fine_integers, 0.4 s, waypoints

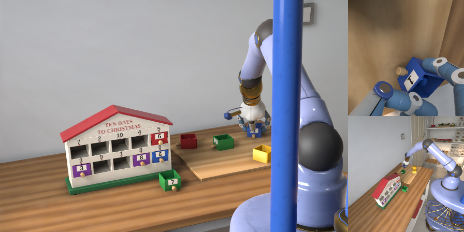R 685 -166 35, 35 -24 -91, 76 -50 43, 50, tips 0 29 102, 31 16 148, -31 16 148. Base. Camera -856 625 683, 90 -29 -32, -32 -95 -5
68498,-16629,3480,24119,12981,2862,4978,0,2872,10183,3112,1647,14827,-3079,1611,14816,0,0,0

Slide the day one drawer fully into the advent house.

68529,-16655,4161,24141,13007,2859,3401,0,2862,10189,2274,1330,14685,-2100,1309,14644,0,0,0
